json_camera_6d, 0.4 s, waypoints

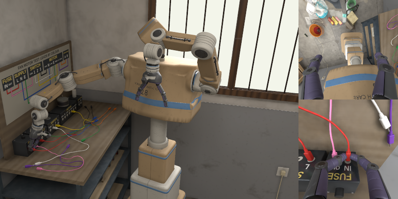R -676 283 1689, -32 85 42, -20 37 -91, 5, tips 0 -11 144, 0 11 146. L 9 6 1362, -3 92 39, -90 -19 39, 126, tips 0 75 146, 0 -74 147. Base. Camera 981, 3 -92 -38
{"right": {"position": [-0.676, 0.283, 1.689], "rotation": [0.926, 0.375, -0.052, -0.202, 0.372, -0.906], "gripper": 0.005, "thumb": [0.000, -0.011, 0.144], "index": [0.000, 0.011, 0.146]}, "left": {"position": [0.009, 0.006, 1.362], "rotation": [-0.435, 0.336, -0.836, -0.900, -0.193, 0.391], "gripper": 0.126, "thumb": [0.000, 0.075, 0.146], "index": [0.000, -0.074, 0.147]}, "base": [0.000, 0.000, 0.000]}

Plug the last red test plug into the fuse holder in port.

{"right": {"position": [-0.689, 0.281, 1.695], "rotation": [0.921, 0.386, -0.055, -0.209, 0.370, -0.905], "gripper": 0.000, "thumb": [0.000, 0.019, 0.125], "index": [0.000, -0.034, 0.111]}, "left": {"position": [0.011, 0.007, 1.361], "rotation": [-0.435, 0.336, -0.836, -0.900, -0.194, 0.390], "gripper": 0.126, "thumb": [0.000, 0.075, 0.146], "index": [0.000, -0.074, 0.147]}, "base": [0.000, 0.000, 0.000]}
